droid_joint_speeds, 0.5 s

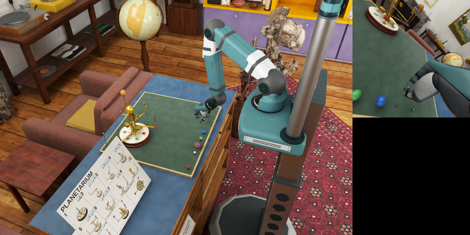R joints 25 61 133 -51 -7, 410 -150 82, -2 -7 -100, 94 -34 0, 2, tips 15 35 124, 16 59 126, 7 44 65. Torso joints 863. Base. Camera 12 1090 1241, 30 -69 -66, -93 -37 -4

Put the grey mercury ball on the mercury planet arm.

[-0.20, -0.33, -0.09, 0.42, 0.00, 1.00, 0.000, 0.000, 0.000, 0.000, 0.000, 0.000, 0.000, 0.002, -0.002, 0.000, 0.000, 0.000, 0.000]
